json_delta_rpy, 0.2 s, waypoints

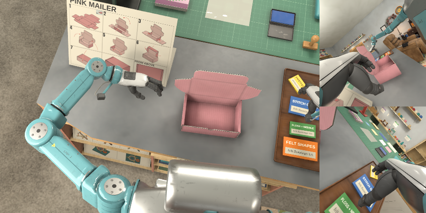R 587 -337 91, 0 0 -100, 96 27 0, 89, tips 15 -5 124, 21 99 125, 4 99 125. L 475 233 135, -7 -52 -85, -23 84 -50, 55, tips 15 -12 125, 21 -82 126, 4 -81 125. Base. Camera -19 97 1283, 37 8 -93, 22 -97 1

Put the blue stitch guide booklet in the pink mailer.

{"right": {"position": {"x": 14.6, "y": -15.0, "z": -7.4}, "rotation": {"roll": -0.1, "pitch": 0.0, "yaw": -9.7}, "thumb": {"thumb_x": 0.1, "thumb_y": 0.4, "thumb_z": 0.0}, "index": {"index_x": -0.6, "index_y": 0.6, "index_z": -0.3}, "middle": {"middle_x": 0.0, "middle_y": 0.2, "middle_z": 0.0}}, "left": {"position": {"x": 0.0, "y": 0.3, "z": -0.6}, "rotation": {"roll": 0.1, "pitch": -0.1, "yaw": 0.1}, "grip": 0.57, "thumb": {"thumb_x": -0.1, "thumb_y": 0.0, "thumb_z": 0.0}, "index": {"index_x": 0.0, "index_y": 0.2, "index_z": 0.0}, "middle": {"middle_x": 0.0, "middle_y": -0.1, "middle_z": 0.0}}, "base": {"forward": -0.1, "left": 0.0, "turn_left": 0.0}}
